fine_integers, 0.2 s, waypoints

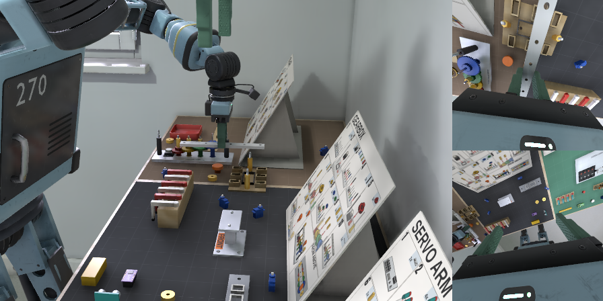R 430 -43 479, 0 0 -100, 0 -100 0, 110. L 314 458 115, -1 1 -100, 14 -99 -1, 21. Base. Camera 650 -871 600, -22 91 -35, 97 24 0
42989,-4253,47853,-31412,-4,3,11000,31397,45787,11526,-31279,-2244,104,2138,0,0,0

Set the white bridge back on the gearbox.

42988,-4252,47832,-31418,-3,-3,11000,27432,49313,11525,-31285,-2249,160,971,2,1,0
